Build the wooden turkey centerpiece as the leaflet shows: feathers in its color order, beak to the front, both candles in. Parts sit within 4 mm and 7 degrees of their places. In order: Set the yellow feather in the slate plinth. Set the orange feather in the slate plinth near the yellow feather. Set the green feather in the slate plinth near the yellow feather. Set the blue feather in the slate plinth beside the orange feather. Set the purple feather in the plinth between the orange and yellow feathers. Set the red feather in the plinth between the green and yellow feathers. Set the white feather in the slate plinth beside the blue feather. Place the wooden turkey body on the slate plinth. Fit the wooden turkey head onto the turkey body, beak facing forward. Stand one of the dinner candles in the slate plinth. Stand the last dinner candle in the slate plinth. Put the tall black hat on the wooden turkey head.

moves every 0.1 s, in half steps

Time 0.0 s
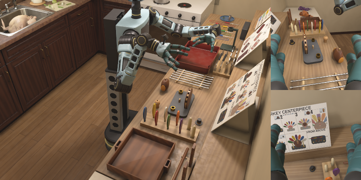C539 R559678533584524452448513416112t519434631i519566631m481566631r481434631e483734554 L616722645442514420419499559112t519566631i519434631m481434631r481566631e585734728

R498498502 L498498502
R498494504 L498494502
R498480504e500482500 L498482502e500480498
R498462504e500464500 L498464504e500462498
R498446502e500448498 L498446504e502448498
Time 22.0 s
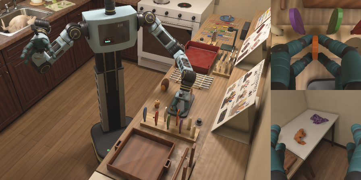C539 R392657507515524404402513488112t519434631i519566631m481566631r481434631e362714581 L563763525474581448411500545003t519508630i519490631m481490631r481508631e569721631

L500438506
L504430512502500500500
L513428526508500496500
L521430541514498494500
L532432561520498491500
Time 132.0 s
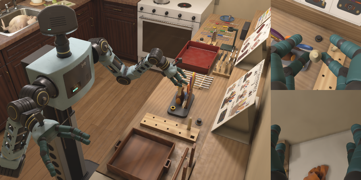C539 R453657370576524439435513425112t519434631i519566631m481566631r481434631e381714404 L566719544571570494493499400044t519530631i519470631m481484633r481515633e485735579

L490492630500508500500e460502563
L494498634502506500500e458502557
L496500634502506500500e459500549
L498504632502508500500e463498543
L506514622500508500500e469498535
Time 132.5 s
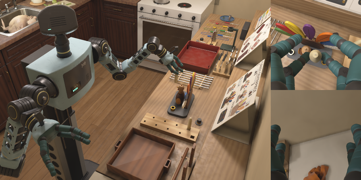C539 R453657370576524439435513425112t519434631i519566631m481566631r481434631e381714404 L565719571570570490487499401044t519530631i519470631m481484633r481515633e476735591

L517530614500508500500e475496527
L533548599500508500500
L547566587502508500500
L554578576502506500500
L556584568502506500500
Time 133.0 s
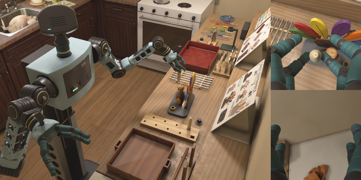C539 R453657371576524439435513425112t519434631i519566631m481566631r481434631e381714404 L574730592569571485480499402044t519530631i519470631m481484633r481515633e473734596

L548586557
L535584543500504498500
L521580527
L508574514
L502568504502500500500
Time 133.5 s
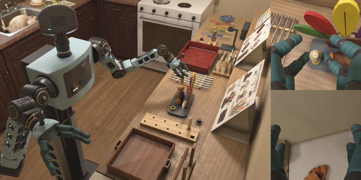C539 R453657371576524439435513425112t519434631i519566631m481566631r481434631e381714404 L582749602569570482476499403044t519530631i519470631m481484633r481515633e473735595

L498562500
L498548498
L498532498
L498516500
hold
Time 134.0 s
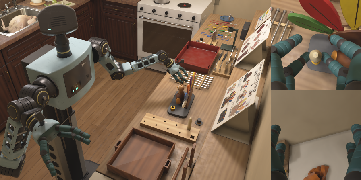C539 R453657371576524439435513425112t519434631i519566631m481566631r481434631e381714404 L582759601569571483476499403044t519530631i519470631m481484633r481515633e471736593

hold
hold
hold
hold
L498498498
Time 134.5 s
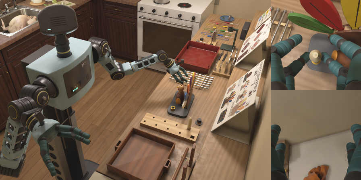C539 R453657371576524439435513425112t519434631i519566631m481566631r481434631e381714404 L582759601569571483476499403044t519530631i519470631m481484633r481515633e471736593

hold
L496498498
hold
hold
L498498500
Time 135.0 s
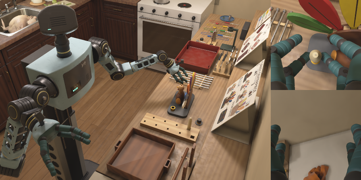C539 R453657371576524439435513425112t519434631i519566631m481566631r481434631e381714404 L582759601569571483476499403044t519530631i519470631m481484633r481515633e471736593

hold
L498500500
L498504500
L498506500502500500500
L498508500
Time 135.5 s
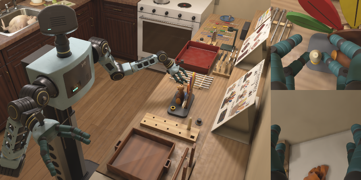C539 R453657371576524439435513425112t519434631i519566631m481566631r481434631e381714404 L582760601569571483476500403044t519530631i519470631m481484633r481515633e471737593

L498506500
L498506500
L498506500
L498506502
L498506502
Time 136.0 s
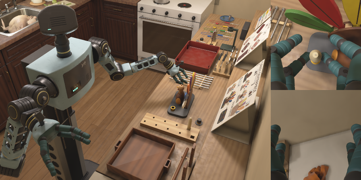C539 R453657371576524439435513425112t519434631i519566631m481566631r481434631e381714404 L582762601569571484476500403044t519530631i519470631m481484633r481515633e471737593

L498508500
L498510500
L498510500
L498510500
L498510500
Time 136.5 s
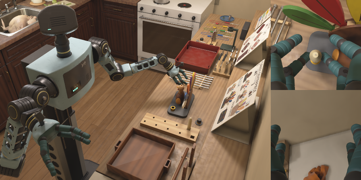C539 R453657371576524439435513425112t519434631i519566631m481566631r481434631e381714404 L582764601569571484476500403044t519530631i519470631m481484633r481515633e470737592

L498512500
L498510502
L498508502
hold
hold
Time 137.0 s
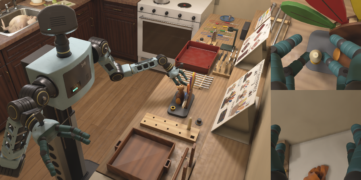C539 R453657370576524439435513425112t519434631i519566631m481566631r481434631e381714404 L582766601569571484476500403044t519530631i519470631m481484633r481515633e470737592

hold
hold
Lm500505499r500495499
Lm500499500r500500501
L492496502t500502500i500498500m500498500r500502500
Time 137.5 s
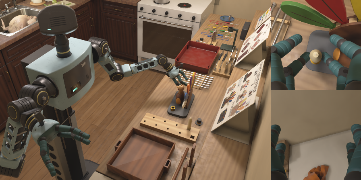C539 R453657370576524439435513425112t519434631i519566631m481566631r481434631e381714404 L581766601569571484476500403044t519530631i519470631m481483633r481517634e470737592

L486488502t500505500i500495500m500496499r500504499
L476474507t500505500m500489499r500511498
L466460507t500501500i500499500m500485498r500515498
L458450501t500496500i500503500m500489499r500512499
L456442489m500494499r500506499
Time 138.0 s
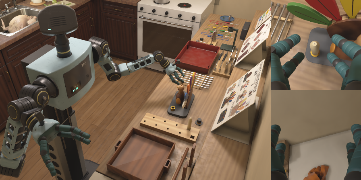C539 R453657371576524439435513425112t519434631i519566631m481566631r481434631e381714404 L576760602569571484477501403050t519533631i519467631m481471632r481529632e466738593

L461436469500502500500m500499499e476502507
L470434447e486502502
L480432423
L483434404498502500500
L485442392
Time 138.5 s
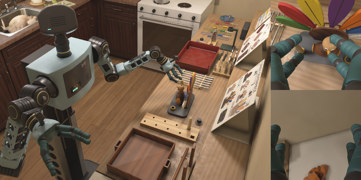C539 R453657371576524439435513425112t519434631i519566631m481566631r481434631e381714404 L570745589569571484476501403045t519530631i519470631m481470631r481530631e463739592

L487454386498504500500
L486470380
L484484376
L484494374
L484500374498504500500e511510460
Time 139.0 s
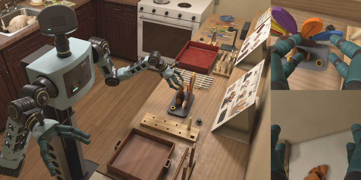C539 R453657370575524439435513425112t519434631i519566631m481566631r481434631e381714404 L566739559568571483475501403044t519530631i519470631m481470631r481530631e466741584

L484506376e509508458
L484516378e505508454
L484528382e501508450
L487536386
L493544398498504498500
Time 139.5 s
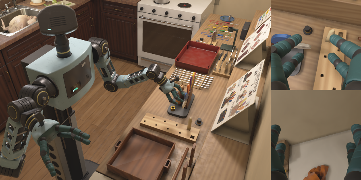C539 R453657370576524439435513425112t519434631i519566631m481566631r481434631e381714404 L563745531568571482474500404044t519530631i519470631m481470631r481530631e467743573

L501548414
L516550435
L529550457
L535546477
L536542489
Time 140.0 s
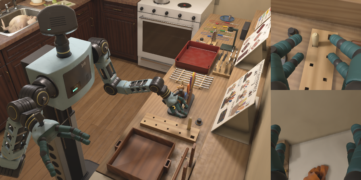C539 R453657370576524439435513425112t519434631i519566631m481566631r481434631e381714404 L567755519568570480472500404044t519530631i519470631m481470631r481530631e468744565

L528532495
L518522499
L510510502500500500500
hold
hold
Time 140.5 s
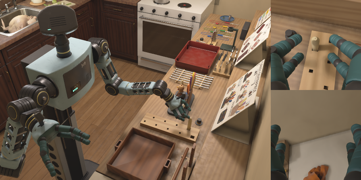C539 R453657370576524439435513425112t519434631i519566631m481566631r481434631e381714404 L572759518568570480472500404044t519530631i519470631m481470631r481530631e470743564

hold
hold
hold
L500500504
L500502504
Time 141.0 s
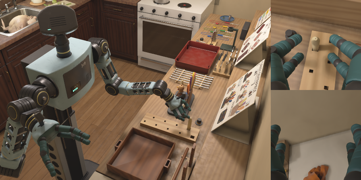C539 R453657370576524439435513425112t519434631i519566631m481566631r481434631e381714404 L572759518568570480472500404044t519530631i519470631m481470631r481530631e470743564

hold
L498500504
hold
hold
hold
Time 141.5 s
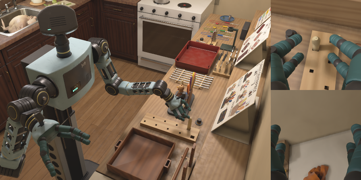C539 R453657370576524439435513425112t519434631i519566631m481566631r481434631e381714404 L572760518568570480472500404044t519530631i519470631m481470631r481530631e470743564

L504504502
L512510500
L522522495
L530530493
L534536491
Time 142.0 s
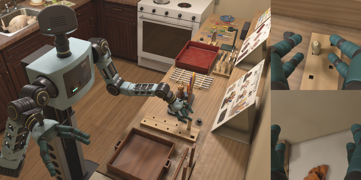C539 R453657370576524439435513425112t519434631i519566631m481566631r481434631e381714404 L576764517568570480472500404044t519530631i519470631m481470631r481530631e472742563

L534536493e528490493
L528528493500500500500
L518520497
hold
L502504502
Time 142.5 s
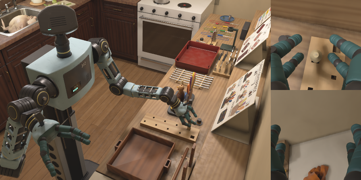C539 R453657370576524439435513425112t519434631i519566631m481566631r481434631e381714404 L581769515568571480472500404044t519530631i519470631m481470631r481530631e476741561

hold
hold
hold
Lm500506501r500493501
Lm500505502r500494501
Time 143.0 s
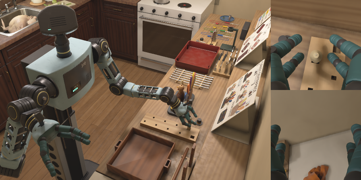C539 R453657370576524439435513425112t519434631i519566631m481566631r481434631e381714404 L581769515568571480472500404044t519530631i519470631m481472631r481528632e476741561

Lm500505502r500494501
Lm500507501r500493501
Lm500508500r500492500
Lm500509499r500492500
Lm500509499r500491499
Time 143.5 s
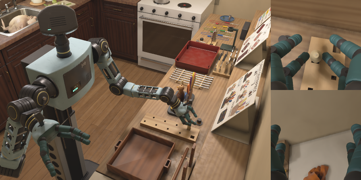C539 R453657370576524439435513425112t519434631i519566631m481566631r481434631e381714404 L581769515568571480472500404044t519530631i519470631m481482632r481518632e476741561

Lm500509499r500492499
Lm500508499r500493499
Lm500510498r500490497
Lm500509497
hold
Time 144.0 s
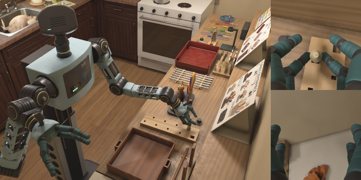C539 R453657370576524439435513425112t519434631i519566631m481566631r481434631e381714404 L581769515568571480472500404044t519530631i519470631m481485633r481516633e476741561

Lr500490497
L500498502
L500490502
L498480502
L498462502
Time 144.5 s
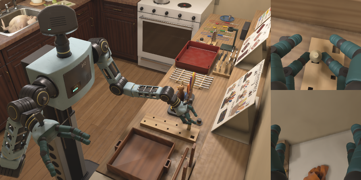C539 R453657370576524439435513425112t519434631i519566631m481566631r481434631e381714404 L581767515568571480472500404044t519530631i519470631m481484633r481516633e477741561

L498448504
L494436506
L488430514500502500500
L471432529500506500500
L453440545500508500500e483508543
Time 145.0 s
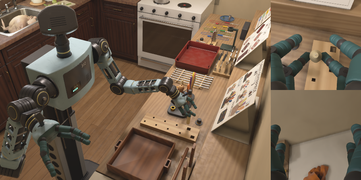C539 R453657370576524439435513425112t519434631i519566631m481566631r481434631e381714404 L579754517568571479471500404044t519530631i519470631m481484633r481516633e477740562

L434448564500512500500
L420456578500514500500
L417462589500516502500
L419468594500516502500
L427478602500516502500
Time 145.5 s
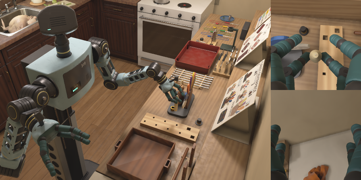C539 R453657370576524439435513425112t519434631i519566631m481566631r481434631e381714404 L561744536565570471460500408044t519530631i519470631m481484633r481516633e466743578

L437488606500516500500
L461504601500518500500
L487520590500518500500
L518542571500516502500
L540556551502512502500
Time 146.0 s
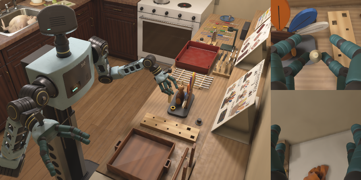C539 R452657371576524439435513425112t519434631i519566631m481566631r481434631e381714404 L555746554561570463449499414044t519530631i519470631m481484633r481516633e455741590

L545562531502508500500
L537560517502506500500
L520546507
L506532504
L500516500
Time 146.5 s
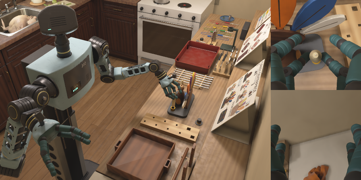C539 R453657370576524439435513425112t519434631i519566631m481566631r481434631e381714404 L563758558559571461445500417044t519530631i519470631m481484633r481516633e458740591

hold
hold
hold
L498500502
hold
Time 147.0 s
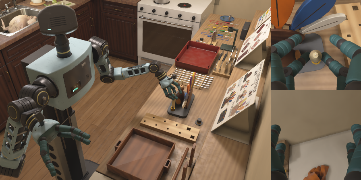C539 R453657370576524439435513425112t519434631i519566631m481566631r481434631e381714404 L563759558559571461445500417044t519530631i519470631m481484633r481516633e458741591

hold
hold
hold
L498502500500502498500
L496504500
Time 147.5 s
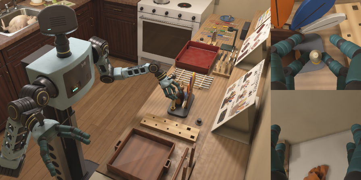C539 R453657370576524439435513425112t519434631i519566631m481566631r481434631e381714404 L563759558559571461444500417044t519530631i519470631m481484633r481516633e457741591

L496508500
L498506500e496498506
L498506500
L498506500
L498506500
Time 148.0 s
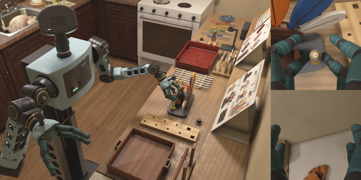C539 R453657370576524439435513425112t519434631i519566631m481566631r481434631e381714404 L563761558559571461444501417044t519530631i519470631m481484633r481516633e457740591

L498506500
L498506502
L498508502
L498510502
L498512502
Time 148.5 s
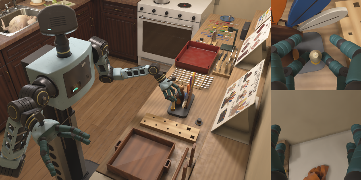C539 R453657370576524439435513425112t519434631i519566631m481566631r481434631e381714404 L562763558559571461444500417044t519530631i519470631m481484633r481516633e456740591

L498512502
L500512502
L500510502
L498510500
L498508500
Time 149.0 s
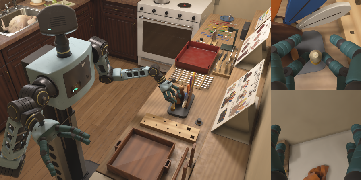C539 R453657370576524439435513425112t519434631i519566631m481566631r481434631e381714404 L563766558559570461444500417044t519530631i519470631m481484633r481516633e456741591

hold
L498502502
hold
hold
Lm500505499r500495499
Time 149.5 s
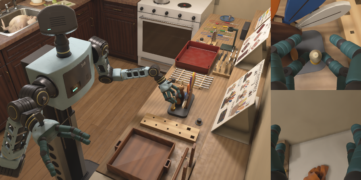C539 R453657370576524439435513425112t519434631i519566631m481566631r481434631e381714404 L563766558559570461444501417044t519530631i519470631m481484633r481515633e456741591

Lm500499500r500501500
Lt500502500i500498500m500498500r500502500
Lt500505500i500495500m500496500r500504500
Lt500509500i500491500m500486499r500514499
Lt500504500i500495500m500482498r500518498
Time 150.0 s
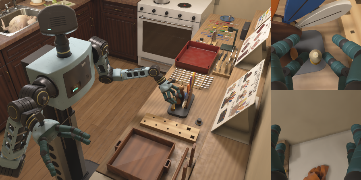C539 R453657370576524439435513425112t519434631i519566631m481566631r481434631e381714404 L563766558559571461444500417055t519536631i519465631m481476633r481523633e456741590

Lt500499500i500501500m500486498r500514498
Lm500493499
L496496504
L490490506
L482480511m500501500r500499500
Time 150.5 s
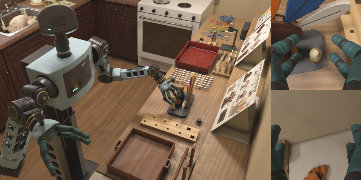C539 R453657370576524439435513425112t519434631i519566631m481566631r481434631e381714404 L562765558559571461444501417051t519533631i519467631m481466631r481534631e455741591

L472468517r500499500
L465456523
L457448529
L455444529
L455444525500500500500
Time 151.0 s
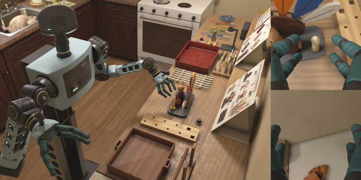C539 R453657370576524439435513425112t519434631i519566631m481566631r481434631e381714404 L553755564559570461444501417051t519533631i519467631m481467631r481533631e449739595

L464448511500496500500
L480452491500492502500
L501458458500486504500
L522464425500480504500
L537468403500474504500
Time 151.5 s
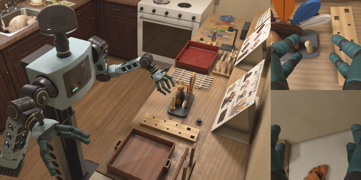C539 R452657371576524439435513425112t519434631i519566631m481566631r481434631e381714404 L552745556561572467453500412051t519533631i519467631m481467631r481533631e451740593

L545470391500470506500
L547472385500470506500
L549472382500470504500
L553472384500470504500
L559476390500470504500
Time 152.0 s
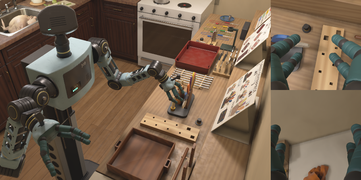C539 R453657370575524439435513425112t519434631i519566631m481566631r481434631e381714404 L563740533564575482474499404051t519533631i519467631m481467631r481533631e472741575

L569480396500470504500
L581486404500470504500e585454399
L584498419498470504500
L580512442498472504500
L567534474498472506500
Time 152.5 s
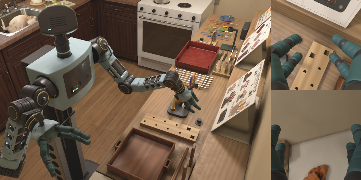C539 R453657370576524439435513425112t519434631i519566631m481566631r481434631e381714404 L580739513563578498498499400051t519533631i519467631m481467631r481533631e490732553

L552556506498472506500
L537578537498470504500
L524594559500470504500
L516604574500470504500
L514606576500472506500e499508522
